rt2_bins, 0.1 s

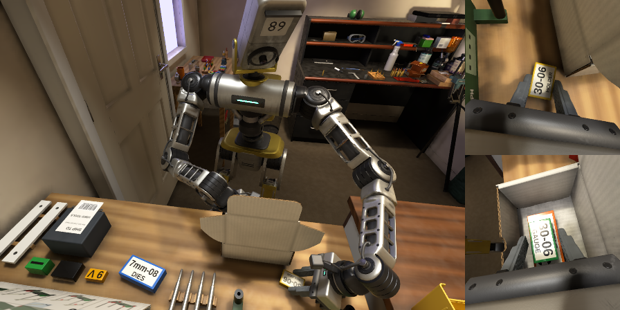R 414 117 49, -11 61 -79, 99 17 0, 54. L 522 248 19, -11 -60 -79, -98 17 0, 39. Base. Camera 826 149 641, -76 -21 -61, -28 96 2

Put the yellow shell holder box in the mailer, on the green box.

0 128 128 137 128 128 128 129 129 131 136 128 128 128 172 128 128 128
